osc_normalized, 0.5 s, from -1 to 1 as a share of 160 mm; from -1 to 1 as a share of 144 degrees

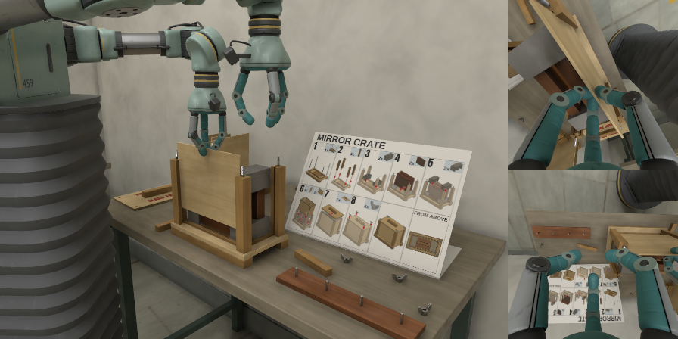R 596 -93 1160, 0 0 -100, -34 94 0, 41, tips 0 -28 146, 25 14 146, -25 14 147. L 455 79 1059, -2 -3 -100, -64 -77 4, 1, tips 0 11 147, 6 -4 146, -5 -4 146. Base. Camera 603 -849 1261, -4 96 -26, 100 4 -1

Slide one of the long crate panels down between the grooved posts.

[0.000, 0.000, 0.000, 0.000, 0.000, 0.000, 0.43, 0.000, 0.000, 0.000, 0.000, 0.000, 0.000, 0.000, 0.000, 0.000, -0.002, 0.000, -0.209, 0.000, 0.000, 0.000, 1.00, 0.000, 0.000, 0.000, 0.000, 0.000, 0.000, 0.000, 0.000, 0.000, 0.000, 0.000, 0.000]
